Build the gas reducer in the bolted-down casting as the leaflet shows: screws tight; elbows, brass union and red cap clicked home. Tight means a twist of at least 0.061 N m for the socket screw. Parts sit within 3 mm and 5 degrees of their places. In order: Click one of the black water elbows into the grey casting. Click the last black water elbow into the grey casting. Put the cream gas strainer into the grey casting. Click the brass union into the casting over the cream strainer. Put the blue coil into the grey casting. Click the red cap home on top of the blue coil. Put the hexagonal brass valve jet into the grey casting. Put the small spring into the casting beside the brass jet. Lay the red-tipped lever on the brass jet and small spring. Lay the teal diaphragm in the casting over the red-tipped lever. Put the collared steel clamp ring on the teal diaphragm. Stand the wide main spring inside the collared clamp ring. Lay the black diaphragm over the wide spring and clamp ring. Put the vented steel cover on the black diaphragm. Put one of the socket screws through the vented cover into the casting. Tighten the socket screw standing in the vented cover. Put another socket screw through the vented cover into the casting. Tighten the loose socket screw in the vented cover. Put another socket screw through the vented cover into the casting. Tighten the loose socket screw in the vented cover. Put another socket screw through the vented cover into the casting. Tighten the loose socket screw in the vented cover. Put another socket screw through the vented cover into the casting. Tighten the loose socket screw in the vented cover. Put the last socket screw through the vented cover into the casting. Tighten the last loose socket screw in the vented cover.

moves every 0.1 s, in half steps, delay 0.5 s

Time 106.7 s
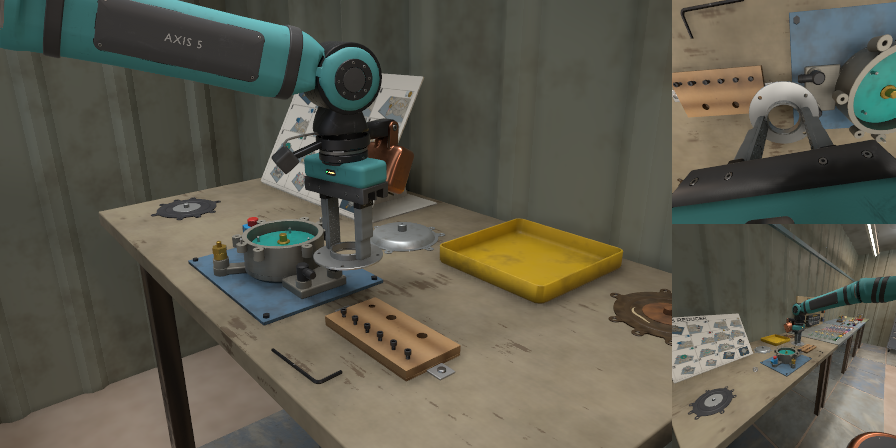C520 R497579437500600500431500573048

R475520531
R490518516
R497514506
hold
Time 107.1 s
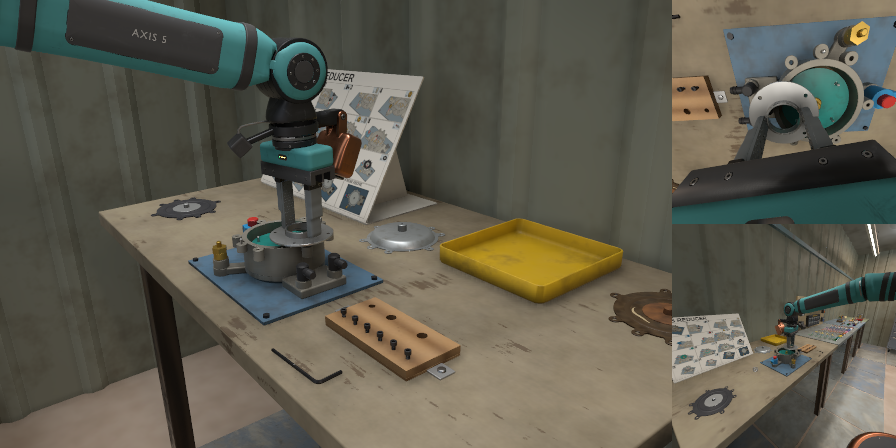C520 R480578456501600500430501572048

R503506500
hold
hold
hold
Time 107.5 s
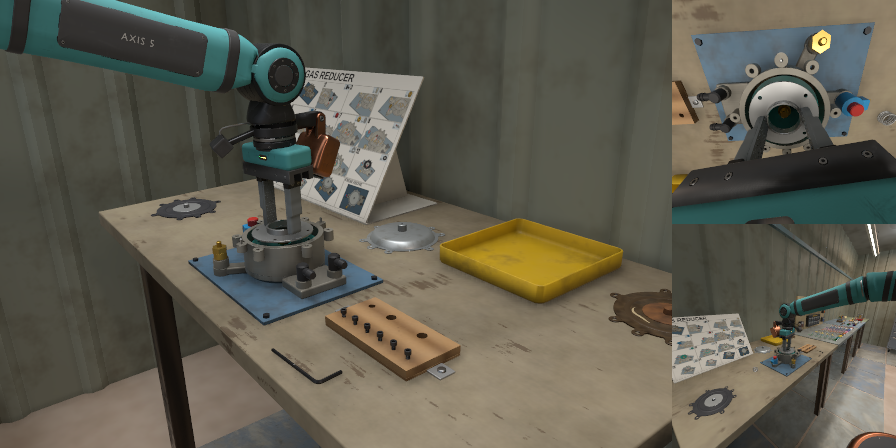C520 R474580464501600500430501571048

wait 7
R504504499
hold
hold
R506506500
R506510500500500503500
R506514500
R504516499
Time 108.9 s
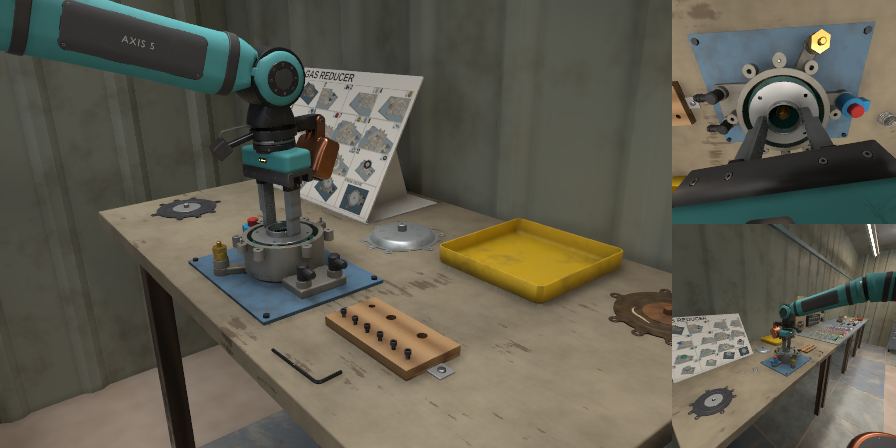C520 R474581464501600500430501571048

R503518500
R503520500
R503518500
hold
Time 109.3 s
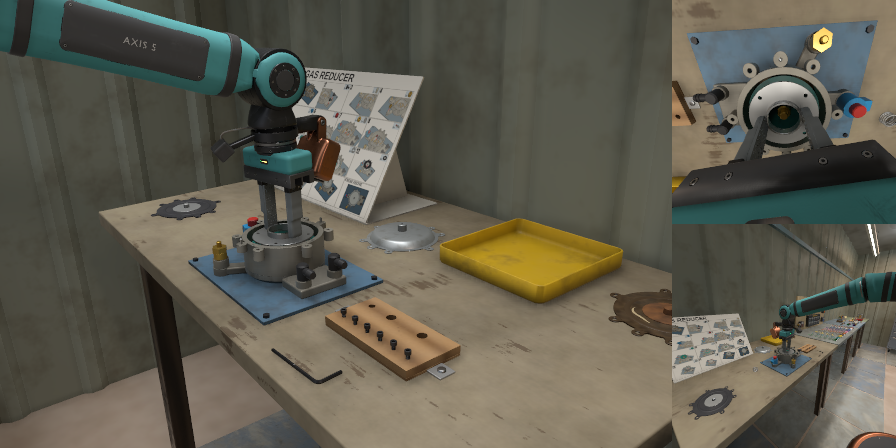C520 R474581464500600500430500571048

hold
R503506500500500500510
R503506500500500500506
R503502500
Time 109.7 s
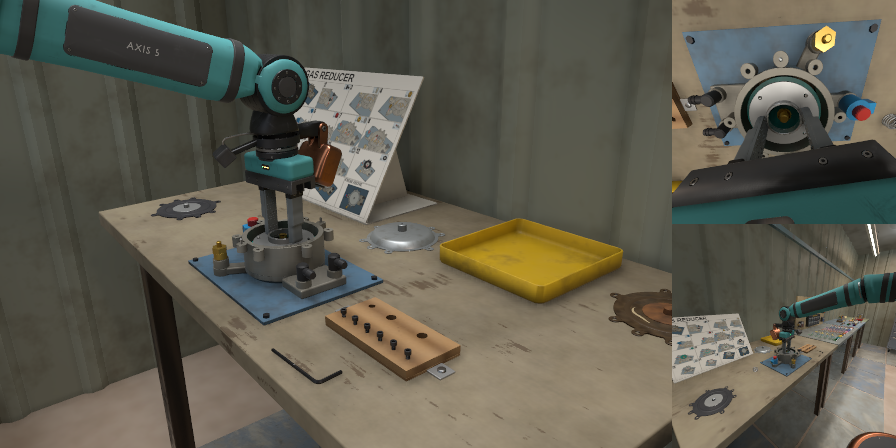C520 R474584464499600500430500571048

R501480504
R499458510
R490442533
R479440558
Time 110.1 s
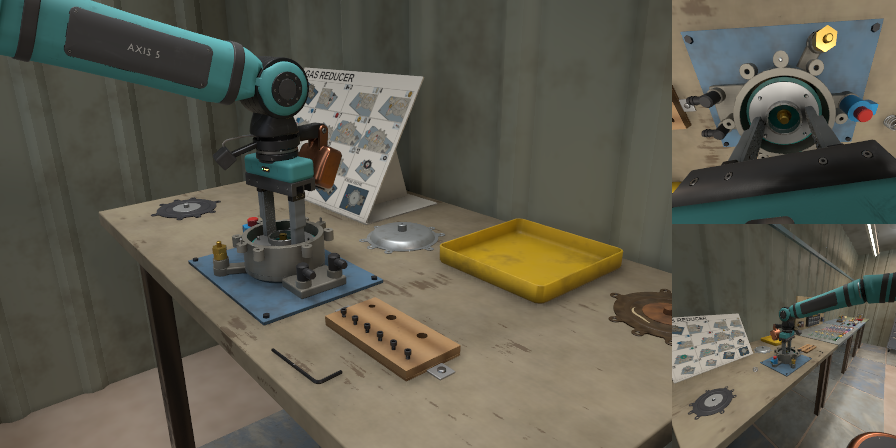C520 R474584464500600500430500571055

R467456594
R456476619500500500495
R453498631
R452516632
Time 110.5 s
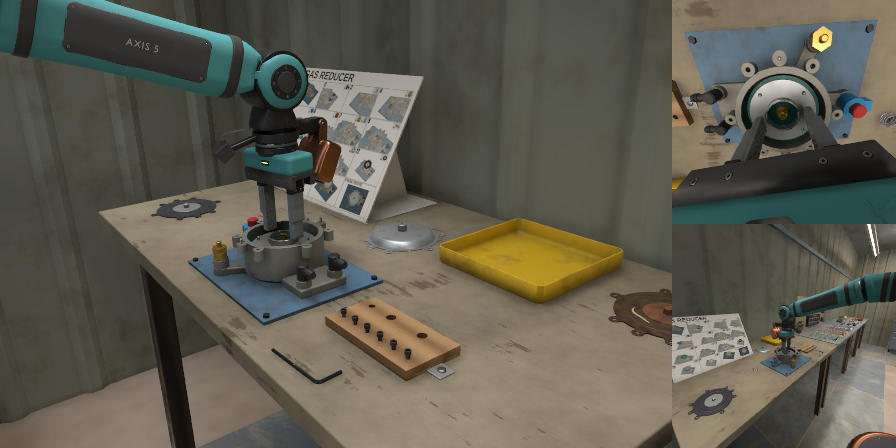C520 R474581464500600500430500571054

R452538629
R452558629
R454570623501500501495
R459572611
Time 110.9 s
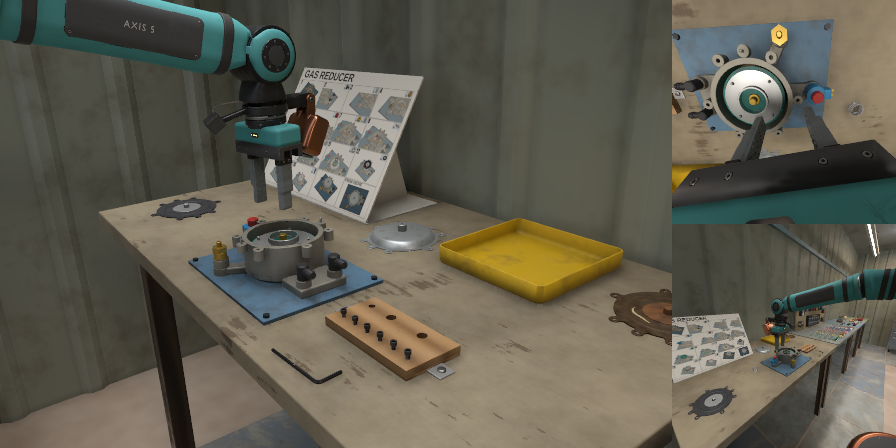C520 R469574478500600499430500571054

R468566584501500501496
R481556554
R492544528
R497530511
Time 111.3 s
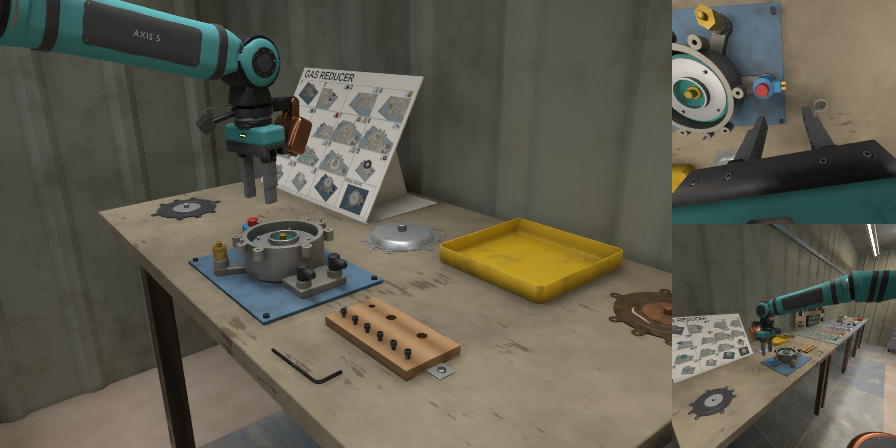C520 R461579498500600499430501571045

R501520504
hold
hold
hold
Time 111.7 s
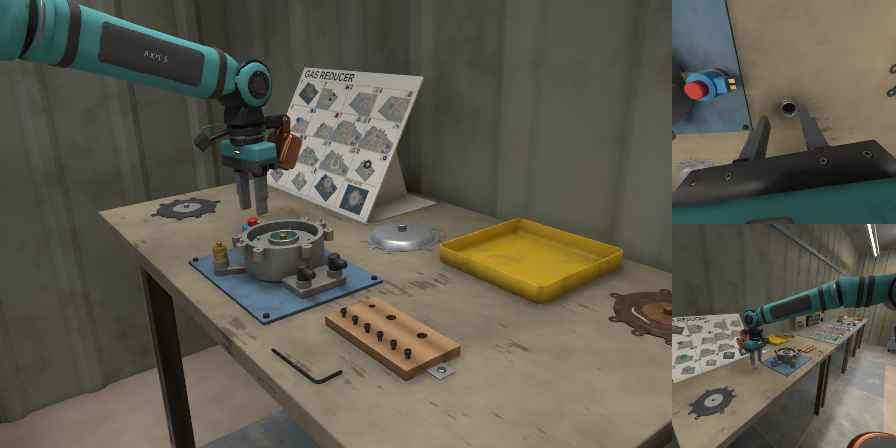C520 R456588511500600499430500571041

hold
hold
hold
R500514500
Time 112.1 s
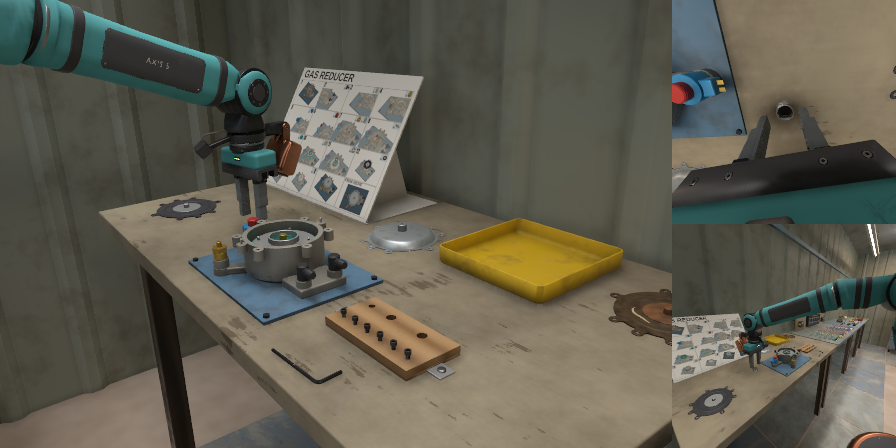C520 R455591512500600500430500571041

R500524500
R500528500
R501524501
hold
R503508500500500500497
hold
R501504499500500500497
hold
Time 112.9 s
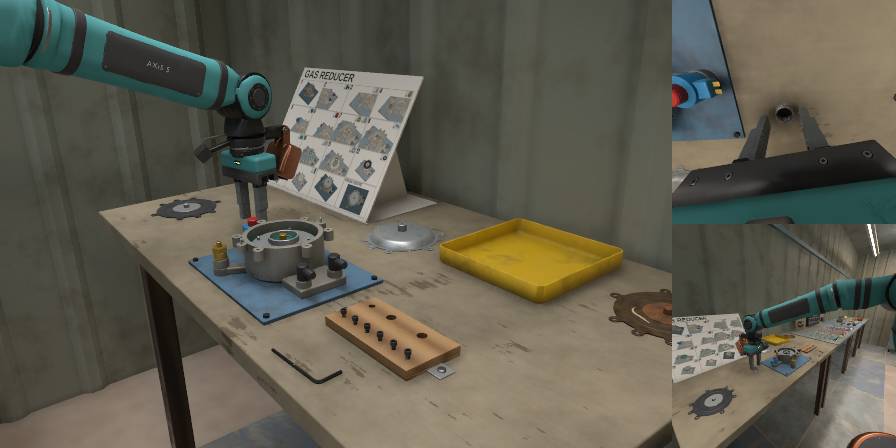C520 R455593512500600500430500571041

R503504500500500500497
hold
R503504500500500500497
hold
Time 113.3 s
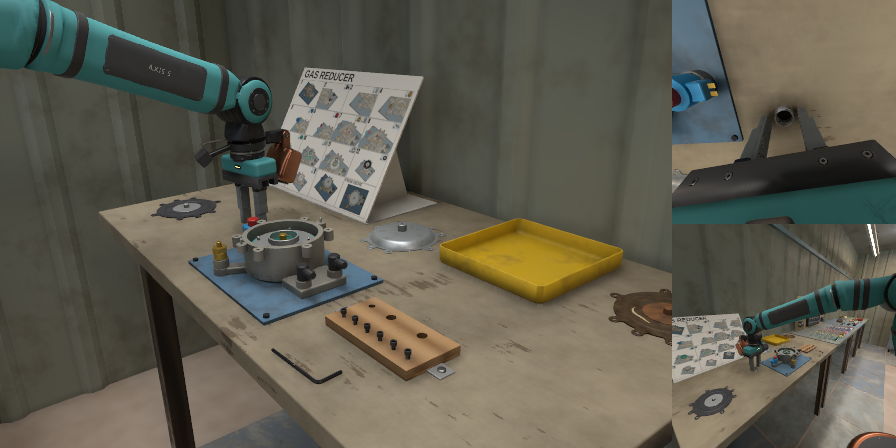C520 R455595512500600500430500571038

R501502501500500500497
R501502501
R503502500500500500497
R503504500
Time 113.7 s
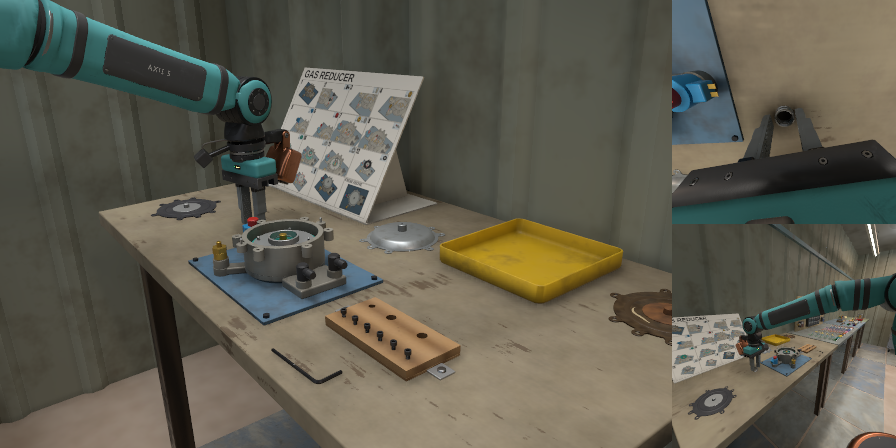C520 R455595512500600500430500571032

R503500497
R507484490
R511462474
R525440443
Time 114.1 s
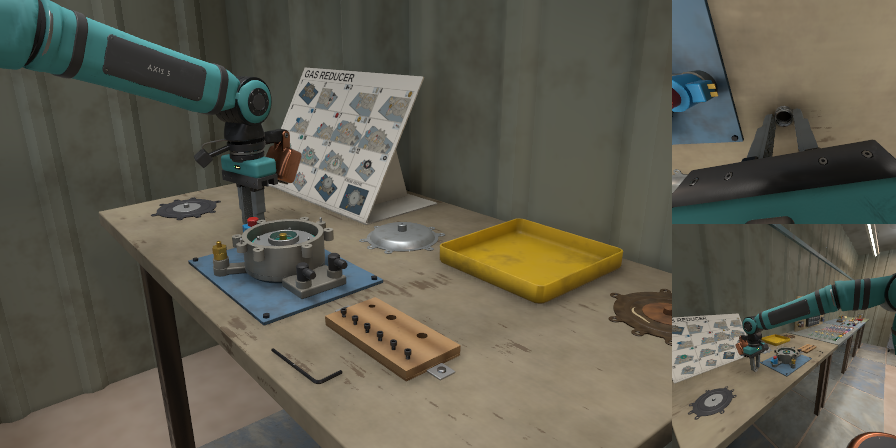C520 R455595512500600500430500571026

R535428413
R544422389
R550426375
R555444364
R560466357
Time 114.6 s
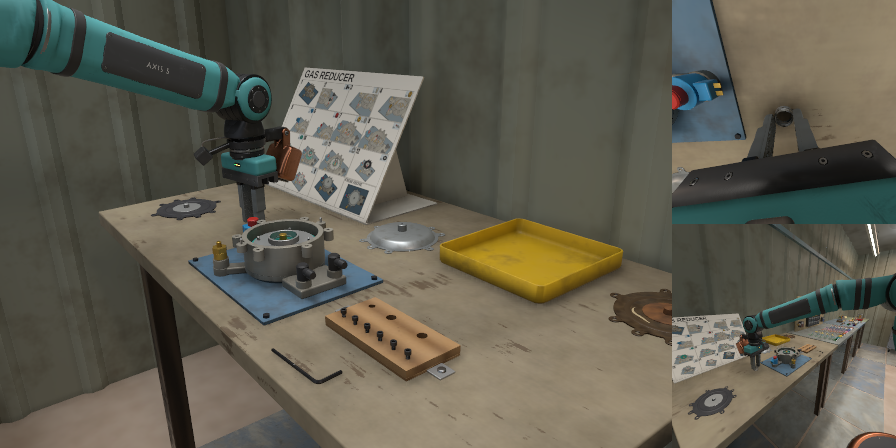C520 R456593511500600500430500571025

R560486357
R555496367
R544502389
R533508418
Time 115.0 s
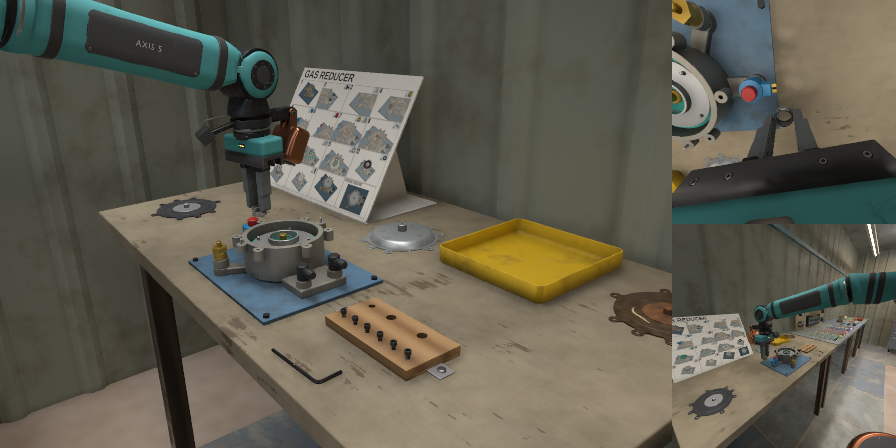C520 R461581496500600500430500571025

R521512450
R513516476
R507514490
hold
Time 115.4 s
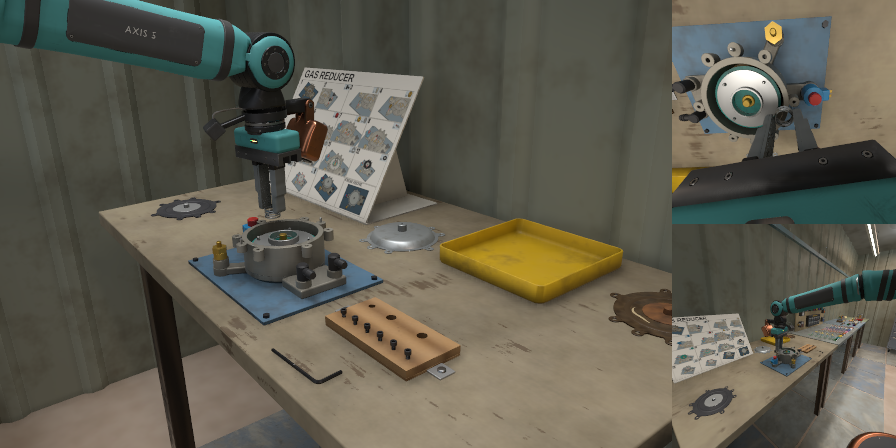C520 R470576475500600500430500571025

hold
hold
hold
hold
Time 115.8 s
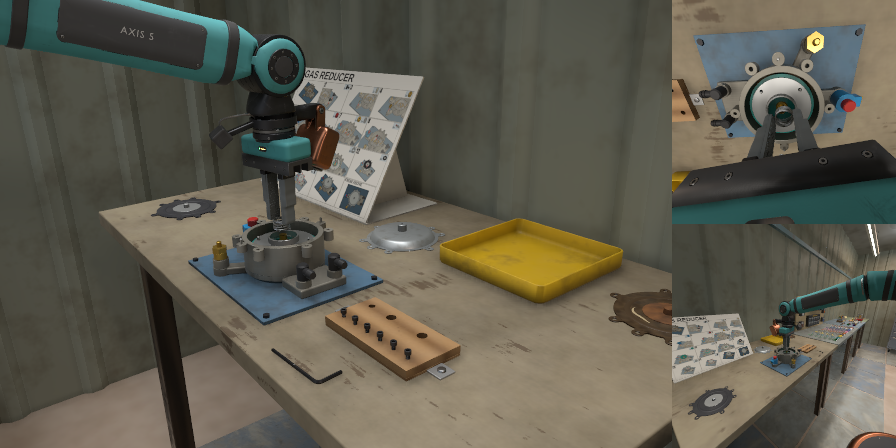C520 R474577464500600500430500571025

hold
R503508500
R503512500501500499500
R503520500
R503522500
R503526500
R503526500
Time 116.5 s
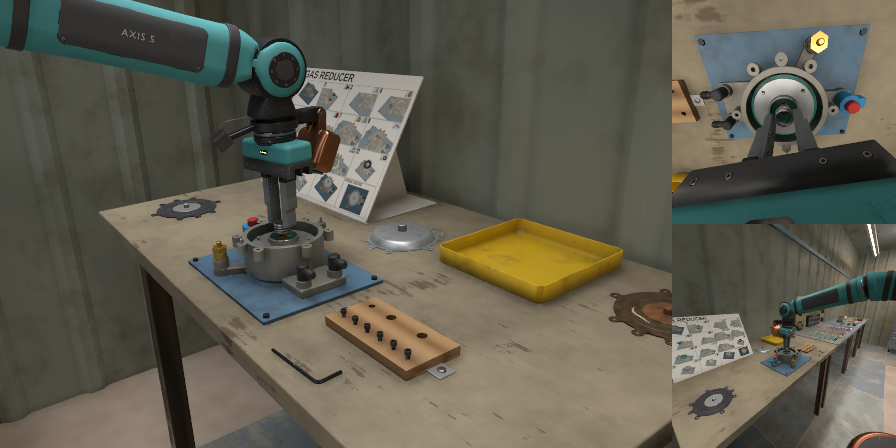C520 R474578464500600500430500571025

hold
hold
hold
R503506500
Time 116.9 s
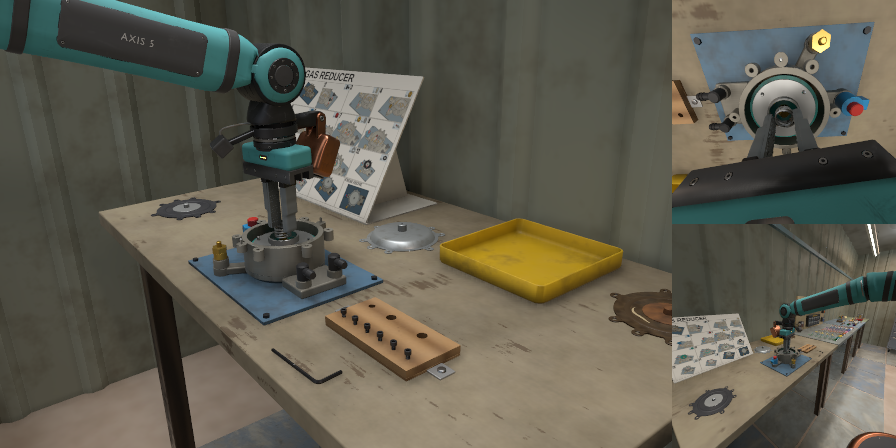C520 R474580464501600500430500571025

hold
hold
R503506500500500500509
hold
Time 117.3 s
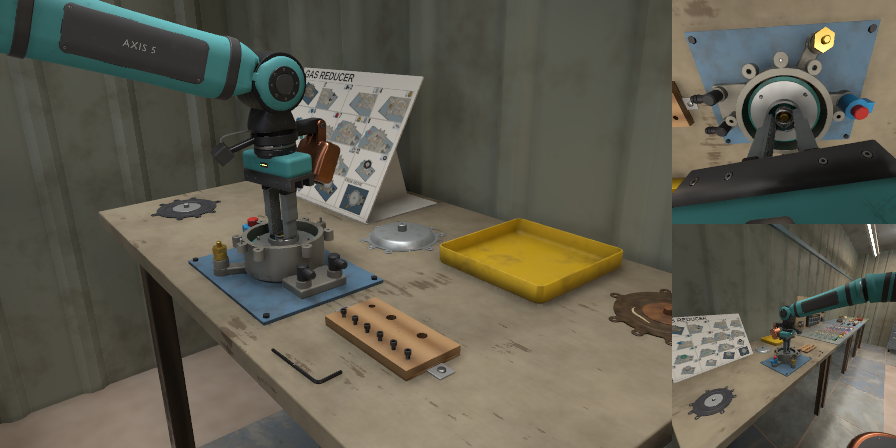C520 R474582464501600500430500571025

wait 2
R500492503500498500500
R496470510500496500500
R482452530500488500500
R460446559500474500500
R439458593499460501500
R420476620499448501500
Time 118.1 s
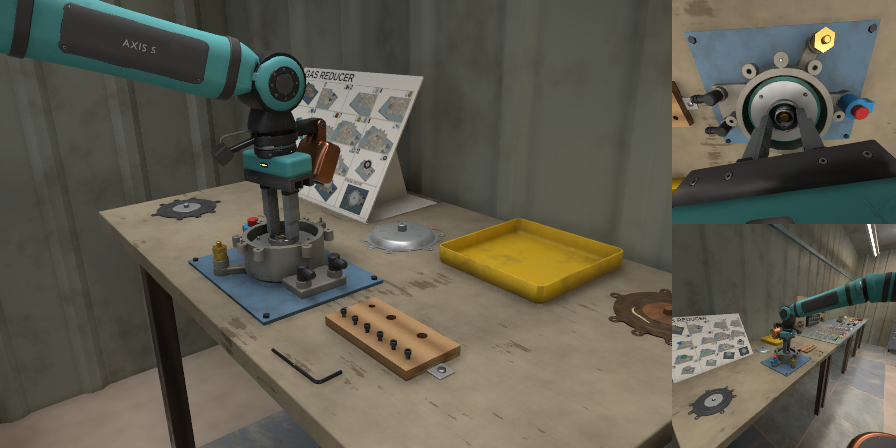C520 R474582464501600500430500571034

R409494636498440501497
R403508644501438502500
R401520647501436502500
R399530646501436502497
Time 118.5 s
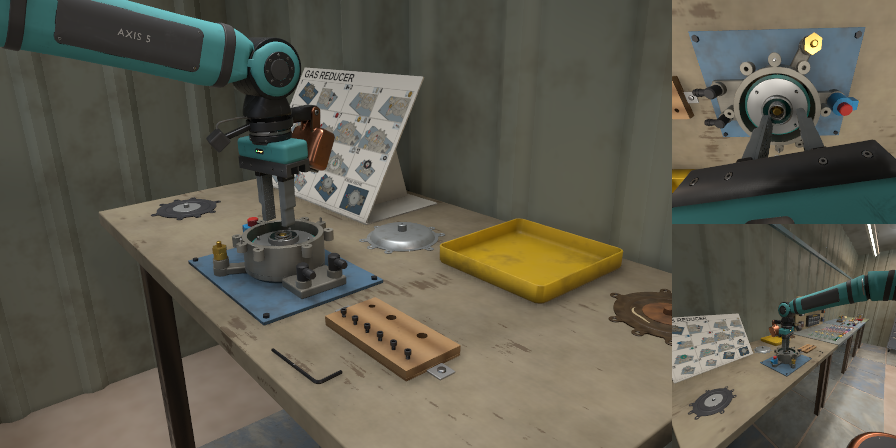C520 R472577467501600501426500568034

R400536647501436502500
R400538647501436502497
R402540647500436502500
R403542647500436502497
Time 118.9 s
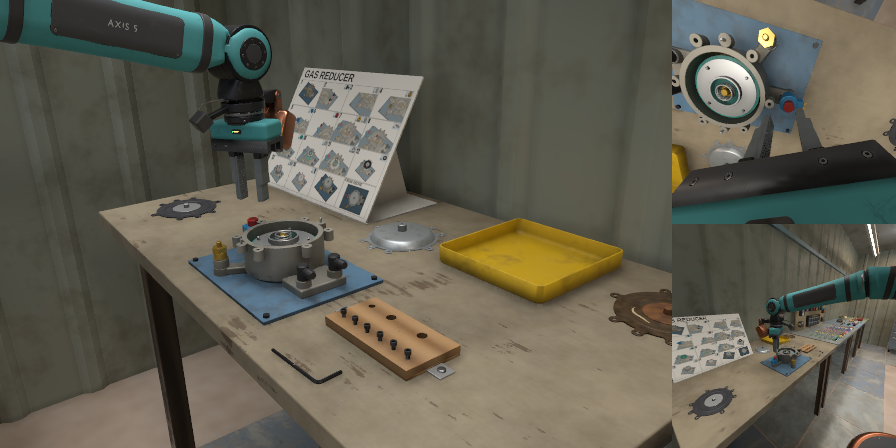C520 R459573486501600499410501543031

R401542646502436502500
R402540648502436502500
R404538639502438502500
R413536629501444502500
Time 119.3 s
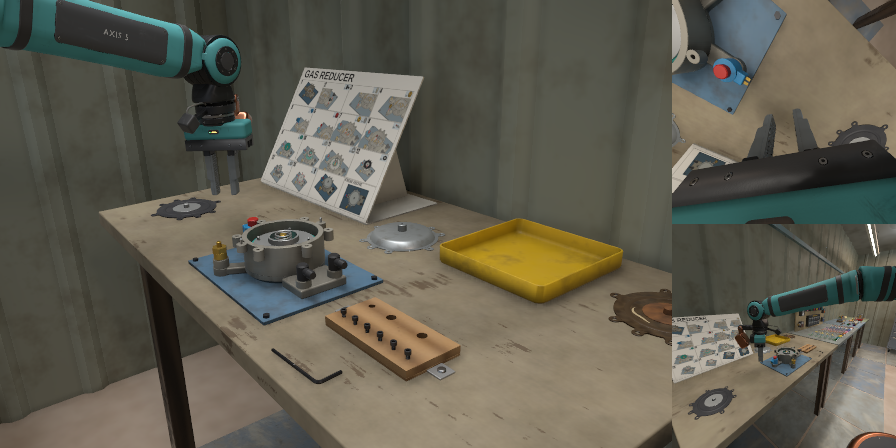C520 R443577509501600499401501510025

R429536605501454503500
R449534578502466501500
R469532549502478501500
R485528526
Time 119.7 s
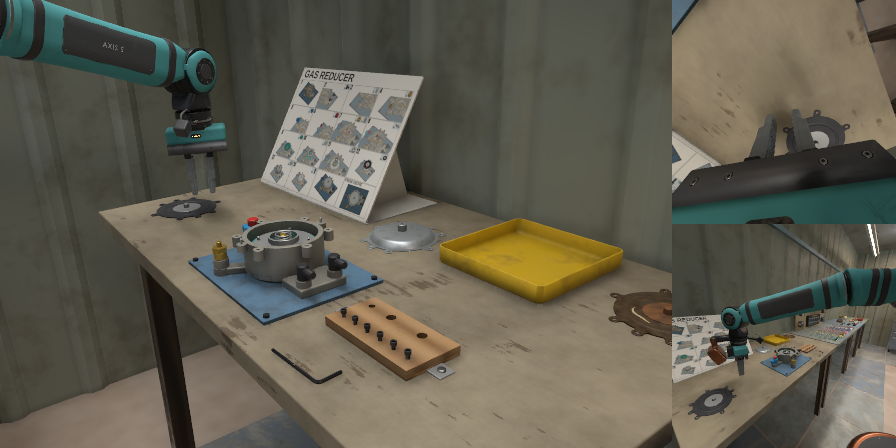C520 R427583531501600499403500476022

R496522511
hold
hold
hold
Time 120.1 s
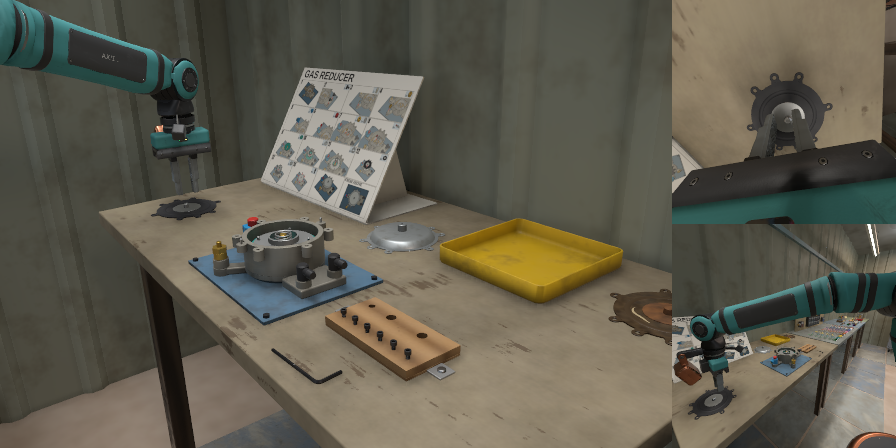C520 R415588549500600500413500451022

hold
hold
hold
hold
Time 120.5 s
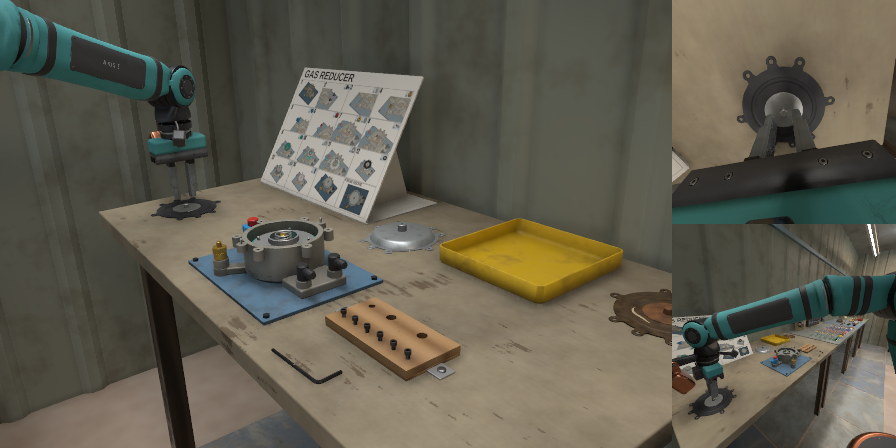C520 R413592552500600500415500447022

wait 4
R503518499
R503532499
R503538499
R503532502
hold
R502510501500500500497
R503506499500500500496
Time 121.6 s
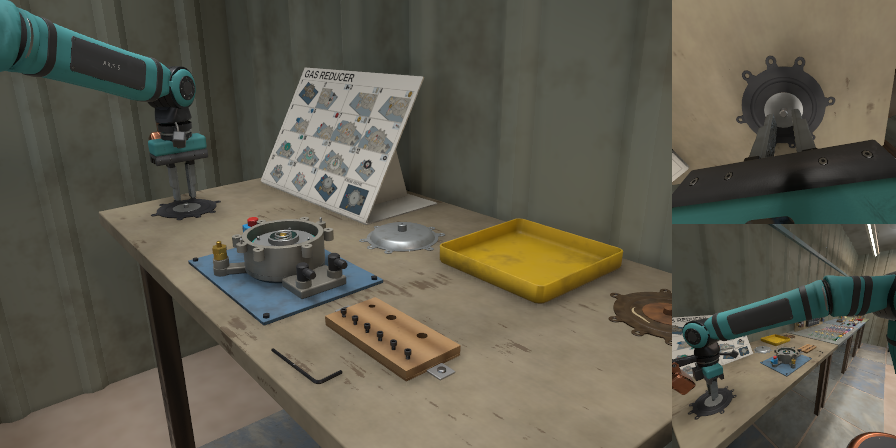C520 R413592552500600500415500447022

hold
R503504499500500500497
hold
R502504501499500502497
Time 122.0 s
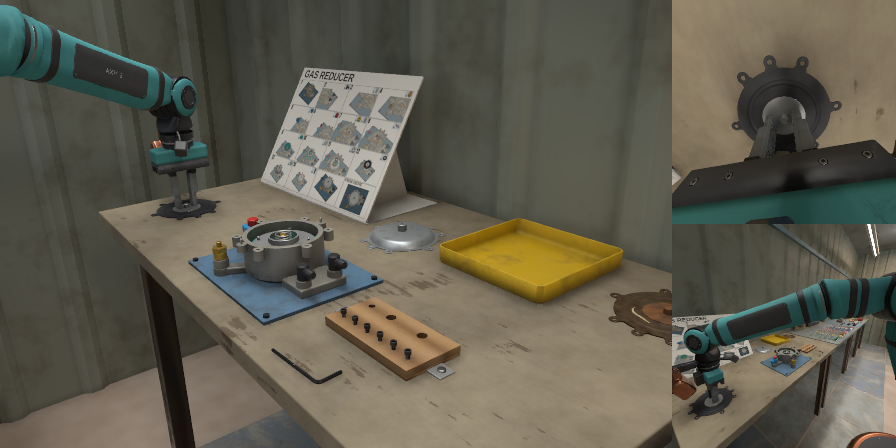C520 R413597552500600500415500447022

hold
R502502501499500502497
R503502499500500500500
hold
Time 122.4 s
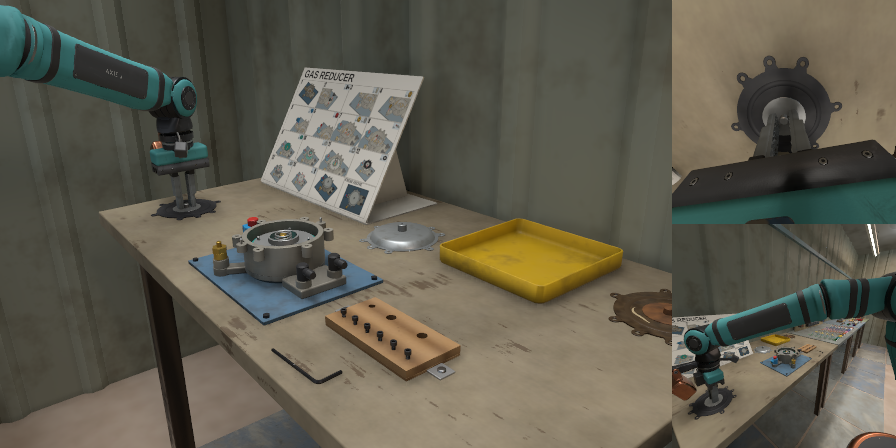C520 R413597552500600500415500447015

R504500498
R508488491500504500500
R518474478500512500496
R536464450500526500509
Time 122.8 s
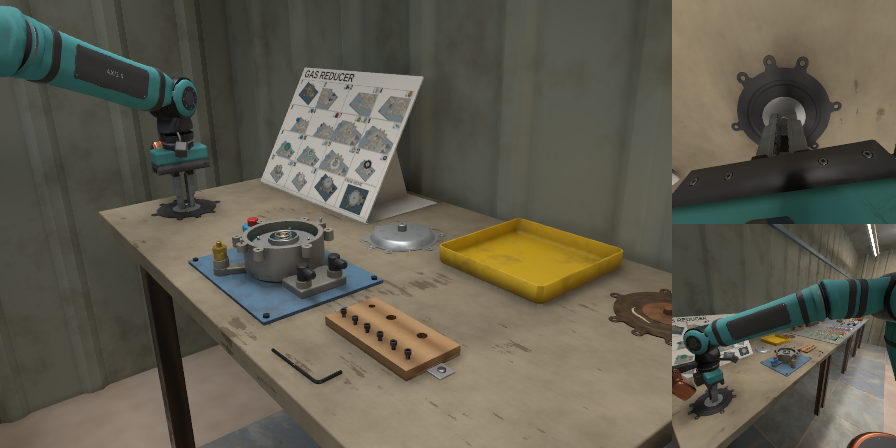C520 R413597552500600500415500447011

R558460420500540500497
R577462392500552500509
R590462375500560500500
R595460366500566500500
R597460363498568499500
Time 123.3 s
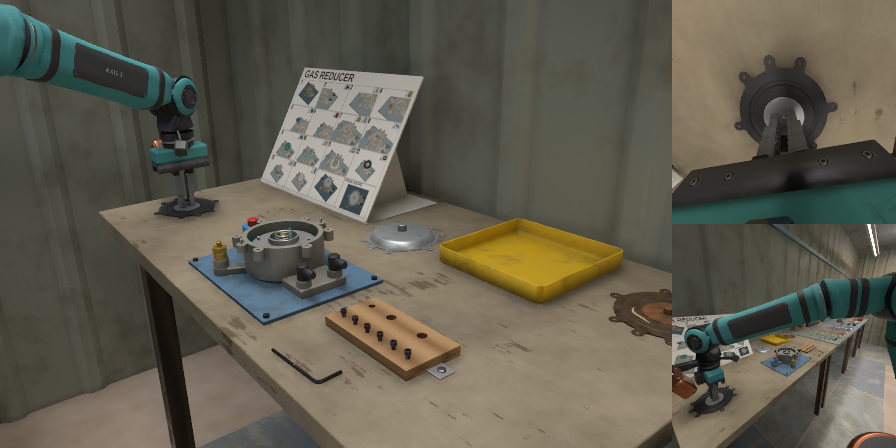C520 R414596551500600500414500448010

R597460361498570500500
R597460361498570500500
R600466359498570500500
R600472357498570500500
